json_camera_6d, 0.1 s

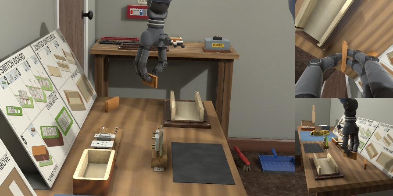R 9 -80 1784, -11 96 24, -82 5 -57, 6, tips 0 -15 176, 15 13 177, -15 13 178. Base. Camera 503, 3 -97 -26
{"arm": {"position": [0.009, -0.080, 1.784], "rotation": [0.556, 0.261, -0.789, -0.823, 0.045, -0.566], "gripper": 0.006, "thumb": [0.000, -0.015, 0.176], "index": [0.015, 0.013, 0.177], "middle": [-0.015, 0.013, 0.178]}, "base": [0.000, 0.000, 0.000]}

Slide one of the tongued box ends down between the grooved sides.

{"arm": {"position": [0.042, -0.090, 1.785], "rotation": [0.785, 0.238, -0.572, -0.607, 0.111, -0.787], "gripper": 0.000, "thumb": [0.000, 0.010, 0.163], "index": [0.015, -0.005, 0.169], "middle": [-0.015, -0.009, 0.168]}, "base": [0.000, 0.000, 0.000]}
